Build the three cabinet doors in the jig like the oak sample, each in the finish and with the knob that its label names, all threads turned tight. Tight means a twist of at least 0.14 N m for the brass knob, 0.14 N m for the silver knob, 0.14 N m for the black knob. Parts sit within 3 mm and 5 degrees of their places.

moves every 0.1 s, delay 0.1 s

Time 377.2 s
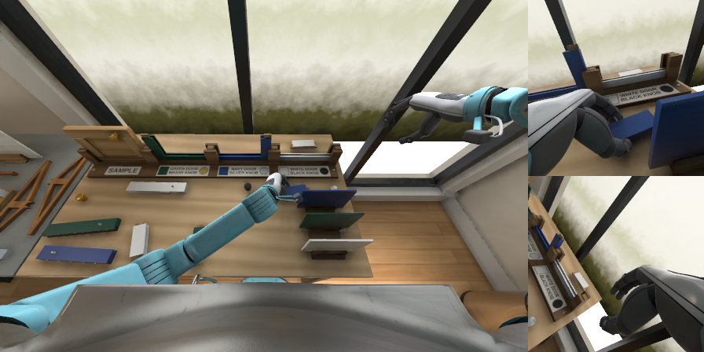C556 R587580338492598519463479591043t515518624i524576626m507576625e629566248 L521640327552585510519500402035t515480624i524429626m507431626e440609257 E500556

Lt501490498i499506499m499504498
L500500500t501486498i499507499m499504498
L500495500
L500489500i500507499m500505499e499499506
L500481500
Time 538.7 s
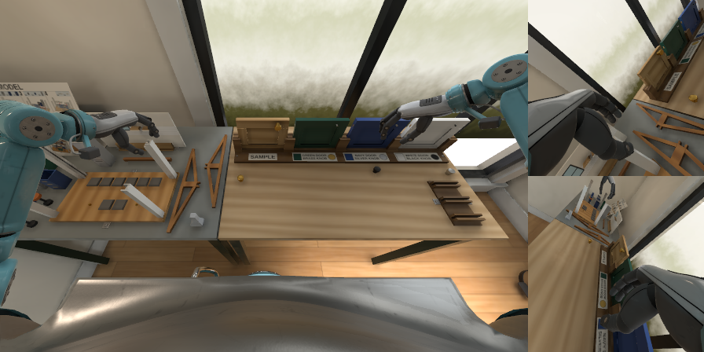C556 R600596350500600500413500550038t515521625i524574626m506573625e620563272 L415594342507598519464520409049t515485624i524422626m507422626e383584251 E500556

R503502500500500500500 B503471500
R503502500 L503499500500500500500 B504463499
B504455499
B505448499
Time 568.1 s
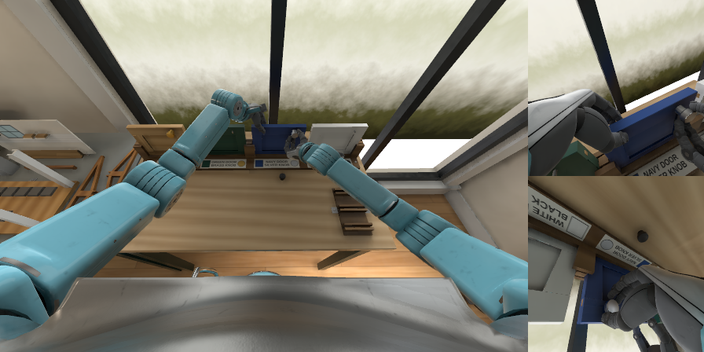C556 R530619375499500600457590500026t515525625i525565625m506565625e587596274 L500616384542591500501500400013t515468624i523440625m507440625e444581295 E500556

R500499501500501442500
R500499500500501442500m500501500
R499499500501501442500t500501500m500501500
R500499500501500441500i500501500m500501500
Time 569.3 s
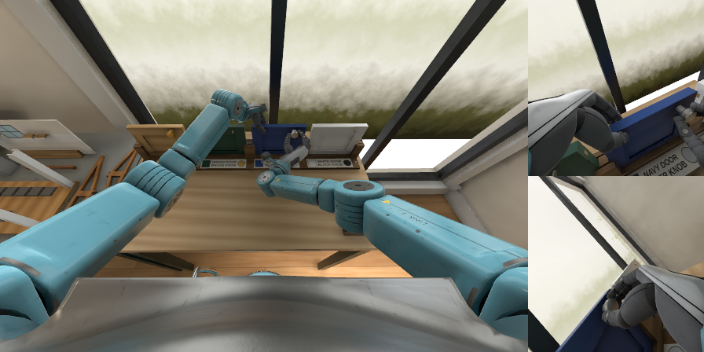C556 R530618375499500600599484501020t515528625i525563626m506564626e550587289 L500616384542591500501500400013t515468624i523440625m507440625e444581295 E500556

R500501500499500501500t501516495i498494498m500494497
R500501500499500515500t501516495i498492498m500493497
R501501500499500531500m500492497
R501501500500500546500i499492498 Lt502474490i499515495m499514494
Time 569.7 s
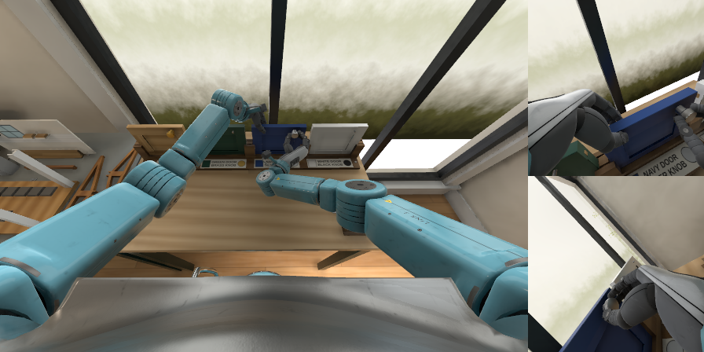C556 R530619375499500600600497501019t516530624i524564625m506565625e551587290 L500616384542591500501500400013t515468624i523440625m507440625e445581295 E500556

R501502500500500555500
R501502501499500558500
R501502501499500558500
R500502500499500559500
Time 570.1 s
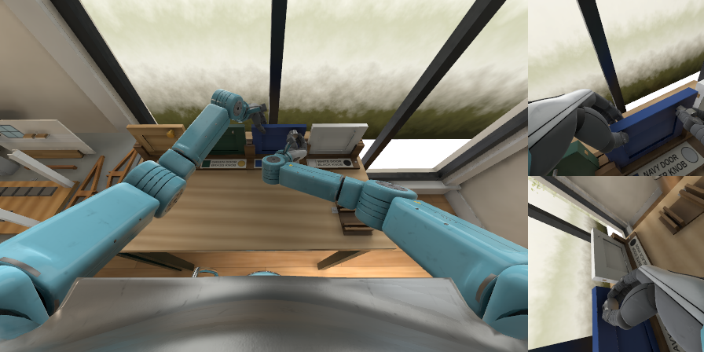C556 R530619375499500600573568501019t516530624i524563625m507564625e564588290 L500616384542591500501500400013t515468624i525440625m507440625e445581296 E500556

R500502500499500559500
R500502500499500559500
R500502501499499559500
R499502500500499559500
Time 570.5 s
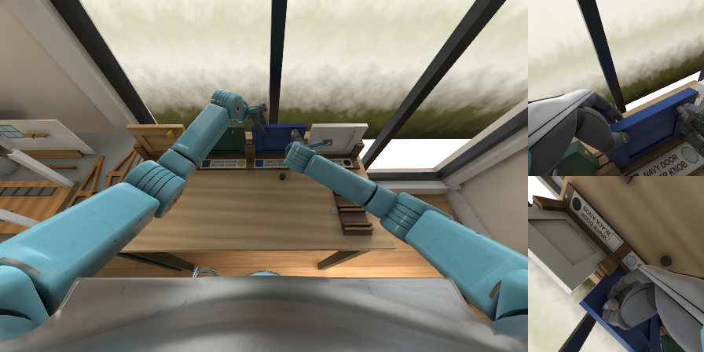C556 R530619375500500600496600500019t515529624i524563625m507564625e579592283 L499616384542591500501500400013t515468624i525440625m507440625e444581295 E500556

R499502500500500558500
R499502500499500551500
R500501500500499541500t501512497i499495499m500495498
R500501500500499523500t500504499i500498499m500498499
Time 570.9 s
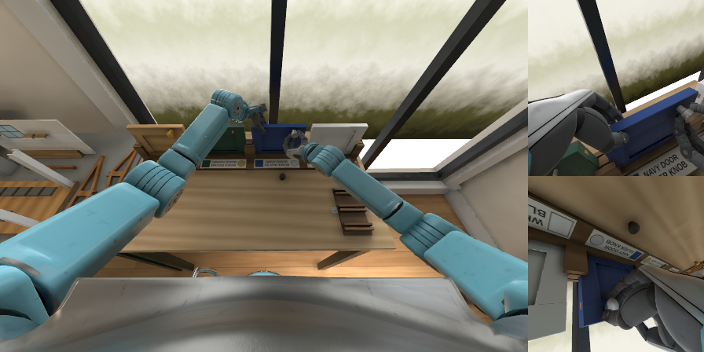C556 R530619375500500600427569500019t515529624i524563625m507564625e589596272 L499616384542591500501500400013t515468624i525440625m507440625e444581295 E500556

R499501500500500505500t500499500i500501500m500501500
R499501501500500485500t500499500i500501500m500501500e494501504
R499501501500500469500t500498500i500502500m500502500 Lt503473489m499513494
R499501500500500455500t500498500i500503500m500503500
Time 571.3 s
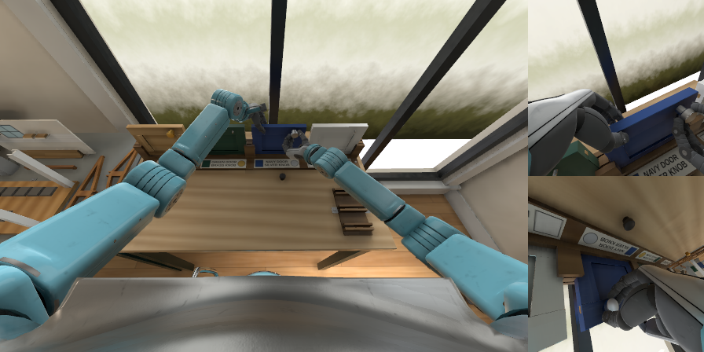C556 R530619375499500600428570500022t515527625i524564625m507565625e590597271 L499616384542591500501500400013t515468624i525440625m507440625e444581296 E500556

R500501500500500446500t500497500i500504500m500503500
R500500501501500442500
R501499501501500441500t500499499e469489525
R501499500500501441500
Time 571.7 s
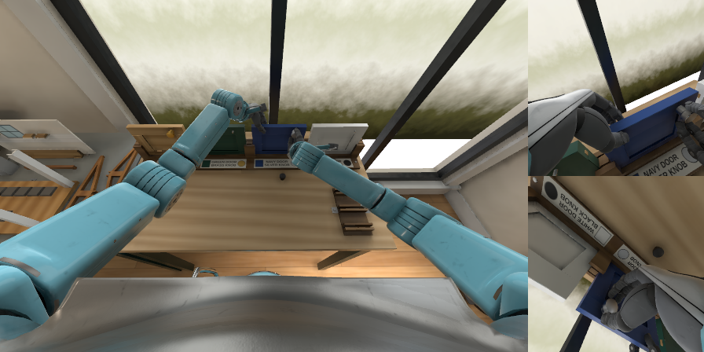C556 R530619375499499600497600501029t515524625i524568625m507568625e583593280 L499616384542591500501500400013t516468624i525440625m507440625e444581295 E500556

R500499500500501441500t500501500i500501500m500501500
R500499500501501441500
R500499501501500442500
R500500500500500442500i499500500
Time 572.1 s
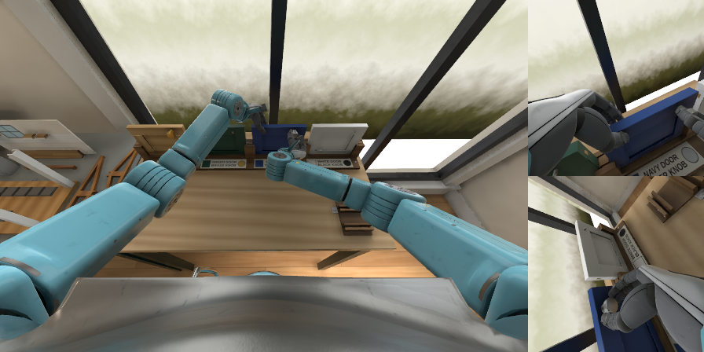C556 R530619375499500600573568501029t515524624i524569625m507569625e568589289 L499617384542591500501500400013t516468624i525440625m507440625e445581295 E500556

R500500500501501444500t500503500i499497500m500497500
R500499500501501451500t500509500i499491500m500491500
R500499500500500460500t500506500i500492500m500490500
R500500500500500476500t500505500i501500500m500495500
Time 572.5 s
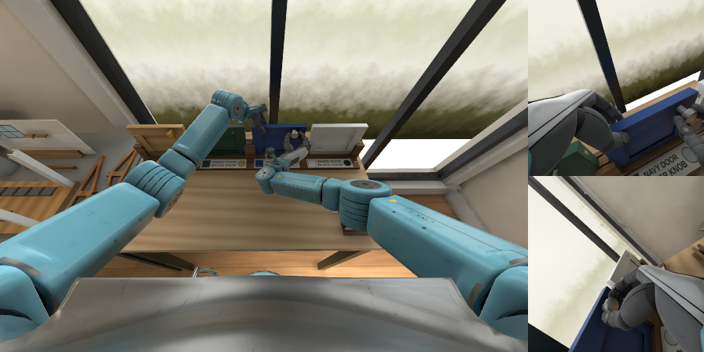C556 R530619375499500600600498501021t515528625i524565626m507565626e553587290 L499617384542591500501500400013t516468624i525440625m507440625e445581295 E500556

R500500500500500491500t500504499i500498499m500499499
R499500501500500498500t500511496i499496498m499497497
R500500501500500501500t501514495i498492497m499494496
R500500500500500512500t500511496i499494498m500495497
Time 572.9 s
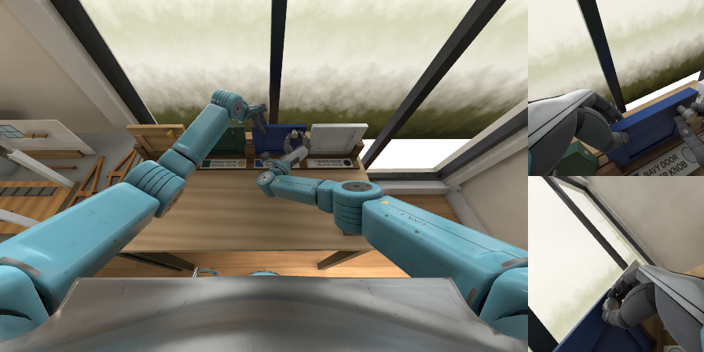C556 R530619375499500600599483501020t516529624i524564625m506564625e549587289 L499617384542591500501500400013t516468624i525440625m507440625e444581295 E500556

R501501500500500525500
R501501500499500537500m500494498
R500501500499500543500t502510498i499495499
R500501500500500546500t502511497
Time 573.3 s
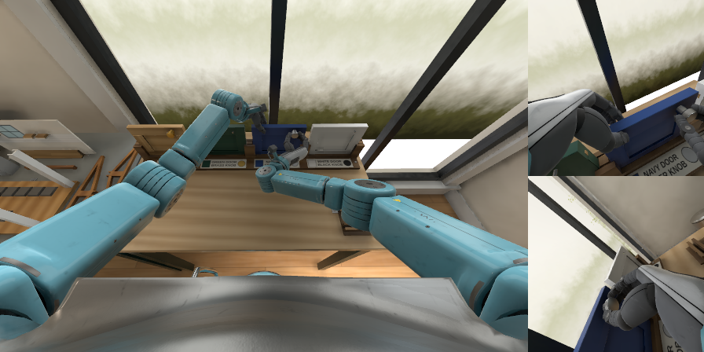C556 R530619375499500600597523501019t515530624i524564625m506564625e555587290 L500617384542591500501500400013t516468624i525441625m507440625e445581295 E500556

R501501500500500547500t502513497i498494499
R501501500499500547500t501514496i498493498m500493498
R500501500499500546500t501515496
R500501500500500540500i499493498
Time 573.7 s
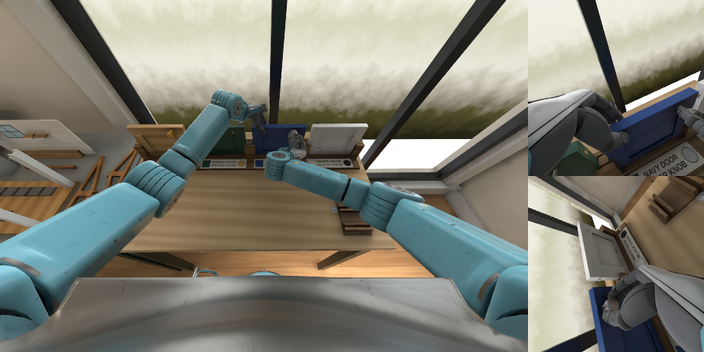C556 R530619375500500600561579500019t515529624i524564625m506564625e567589289 L499617384542591500501500400013t516468624i525441625m507440625e445581295 E500556

R500501500500500532500
R500501500500499519500
hold
hold
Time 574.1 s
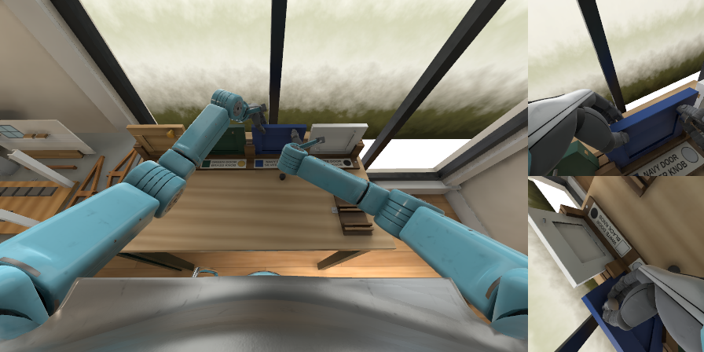C556 R530619375499500600525597500019t515529624i524563625m506564625e576591285 L499617384542591500501500400013t516468624i525441625m507440625e444581295 E500556

hold
R500501501500500513500
R500501501499500528500
R500501500499500540500
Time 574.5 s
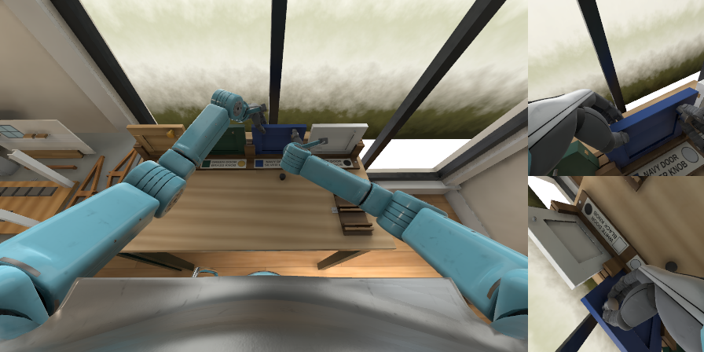C556 R530619375499500600513599501019t515529624i524563625m507563625e577591284 L499617384542591500501500400013t516468624i525440625m507440625e445581295 E500556

R500501500499500546500
R500502500500500550500
R500502500500500550500
R500501500500500544500
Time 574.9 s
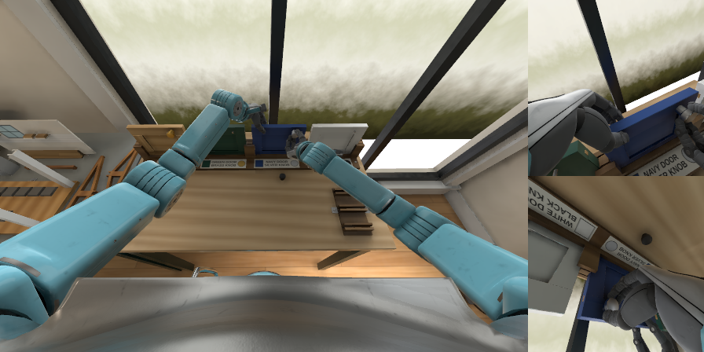C556 R530619375500500600449586500019t515529624i524563625m506563625e586595276 L499617384542591500501500400013t516468624i525441625m507440625e444581296 E500556

R500501501499499535500t502512497i499496499m500495498
R500501501500499520500t501504499i500498499m500498499
R500501500500500504500t500499500i500501500m500501500
R499501500500500485500t500499500i500501500m500501500
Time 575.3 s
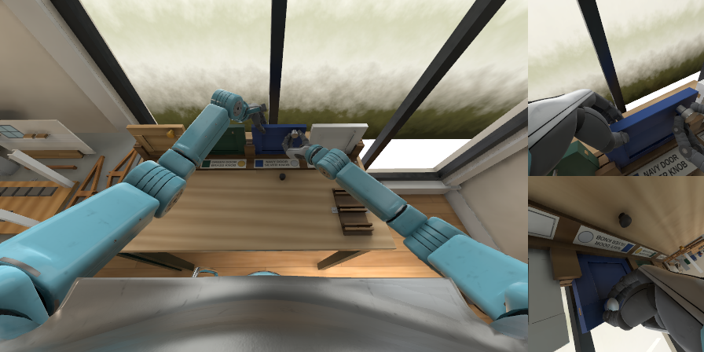C556 R530619375499500600419558500020t514528624i524563625m507564625e590596270 L499617384542591500501500400013t516468624i525440625m507440625e444581295 E500556

R499501500500500468500t500498500i500502500m500502500e491498511
R499500501500500455500t500498500i500503500m500503500
R500499501501500446500t500498500i500504500m500503500
R500499501501500442500
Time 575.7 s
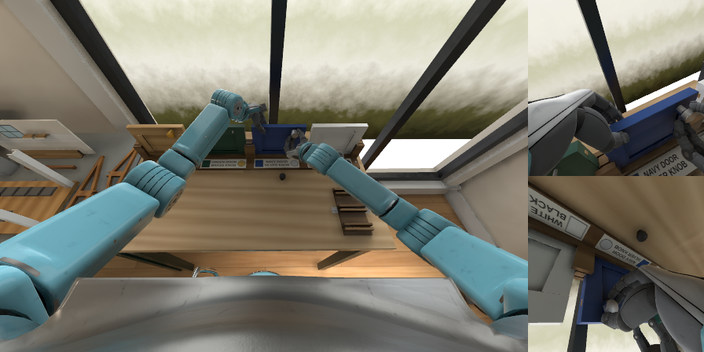C556 R530619375499500600456590499026t515525625i524565625m507566625e587595275 L499616384542591500501500400013t516468624i525440625m507440625e444581295 E500556

R501499501500501441500
R500499501500501442500
R500499500501500442500m500501500e462492519 Lt504472489i496515494
R500499500501500441500t500501500
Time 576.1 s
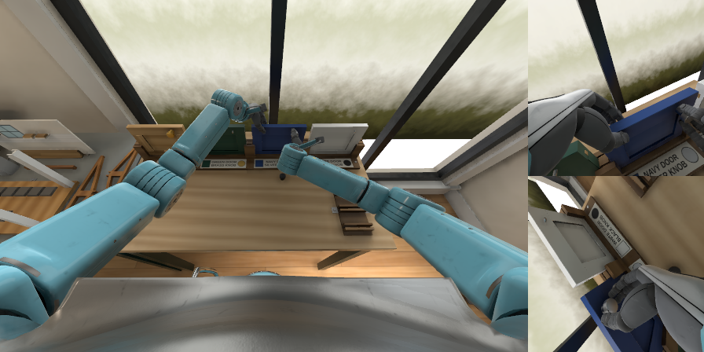C556 R530619375499500600538593500029t515524625i524568625m507568625e576590286 L499616384542591500501500400013t516468624i525440625m507440625e445581295 E500556

R500499500501501442500i500501500
R500499501501501442500
R500499500500500444500t500504500i500498500m500497500
R500499500500500451500t500506500i500492500m500495500
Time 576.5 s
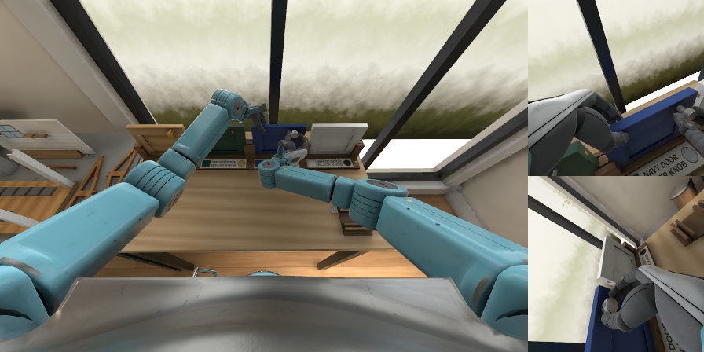C556 R530619375499500600595532501029t515525625i524569625m507568625e560587290 L500616384542591500501500400013t516468624i524440625m507440625e445581295 E500556

R500499500501501460500t500506500i500490500m500495500
R500500500501501476500t500505500i500495500m500495500
R500501500500500491500t500504499i499500499m500498499
R500501501499500498500t501510497i499498498m500496498
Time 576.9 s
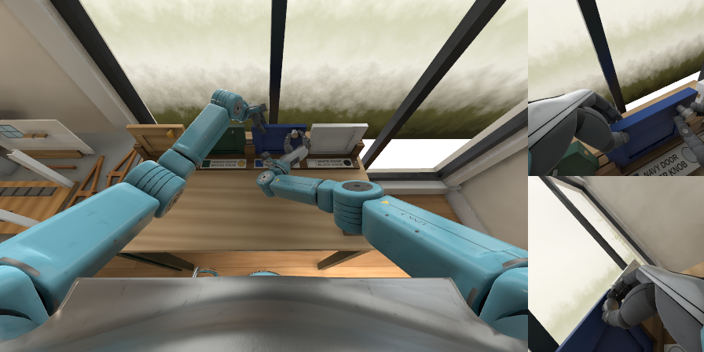C556 R530618375500499600599484500021t515528625i525563626m507564626e549587289 L499616384542591500501500400013t516468624i524440625m507440625e445581295 E500556

R500500501499500501500t501516495i498494498m499494497
R500500500500500515500t501516495i499493498m499493497
R501501500500500531500i499492498m499492497
R501501500499500546500i499492498
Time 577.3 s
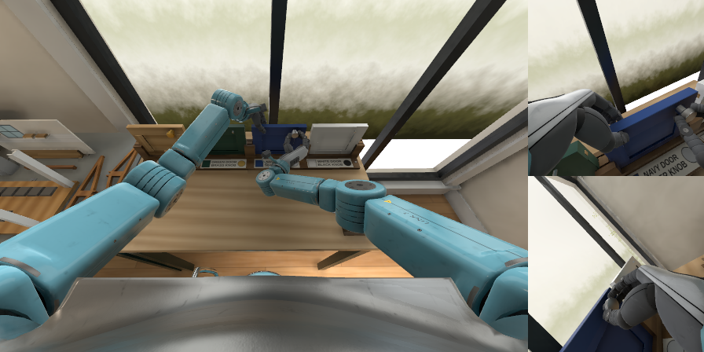C556 R530618375499500600600497501019t515530624i524564625m506565625e551587290 L500616384542591500501500400013t516468624i524440625m507440625e445581295 E500556

R501501500499500554500
R501502500500500558500m500492497
R501502500500500559500
R500502500499500559500
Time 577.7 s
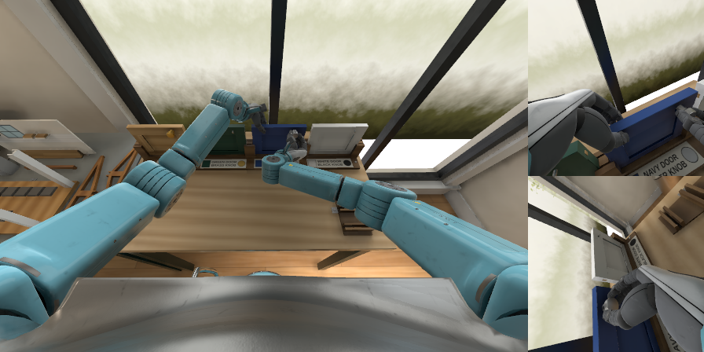C556 R530619375500500600572569501019t515530624i524563625m506563625e564588290 L500616384542591500501500400013t516468624i524440625m507440625e444581296 E500556

R500502501499500558500
R500502500499499558500
R500502500500499558500
R499502500500500559500
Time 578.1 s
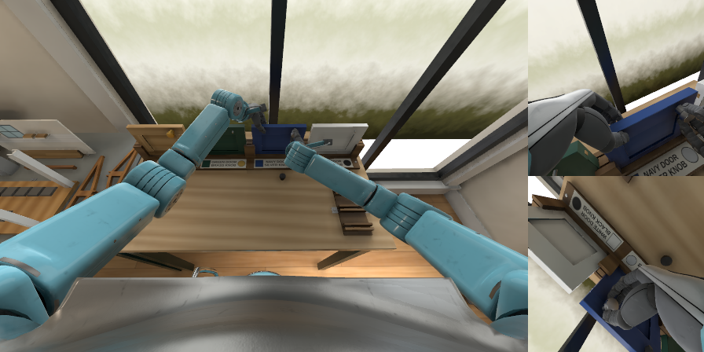C556 R530618375499500600496600500019t515529624i524563625m506563625e579592283 L499616384542591500501500400013t516468624i524440625m507440625e444581295 E500556

R499502500499500558500
R499502500499499551500
R500502500500499540500t501512496i499495498m500495498
R500501500500500522500t500504499i500498499m500498499
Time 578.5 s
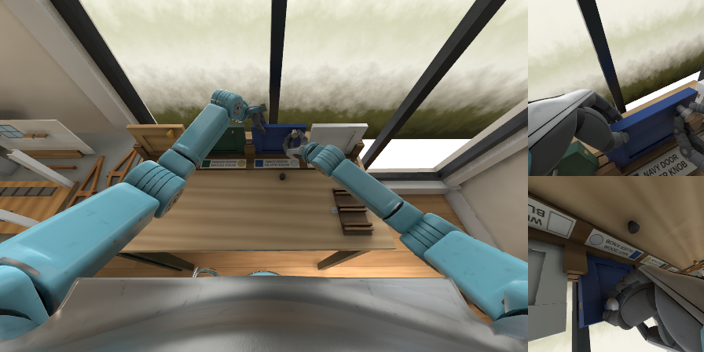C556 R530619375500500600427568500019t515529624i524563625m506563625e589596272 L499616384542591500501500400013t516468624i524440625m507440625e444581295 E500556

R499501500500500504500t500499500i500501500m500501500
R499501500500499485500t501499500i500502500m500501500
R499501500501499469500t501499500i500502500m500502500
R499501501501500455500t500499500i500503500m500503500e485495518
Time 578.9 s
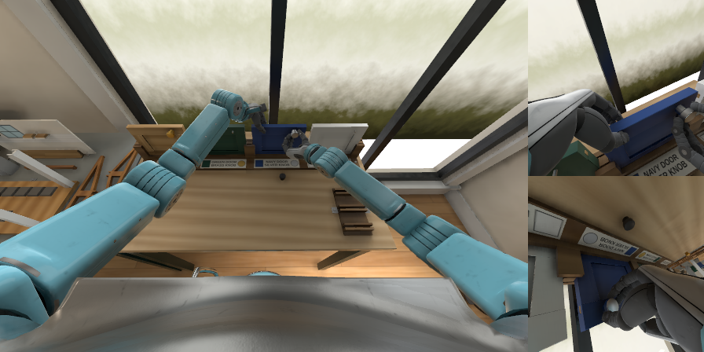C556 R530619375499500600428570499023t515527625i524564625m506564625e590596271 L499616384542591500501500400013t516468624i524440625m507440625e444581295 E500556

R500500501500500446500t500498500i500504500m500503500
R500500500500500442500t499498500i500503500
R501500501501501441500
R500499501501501441500m500501500
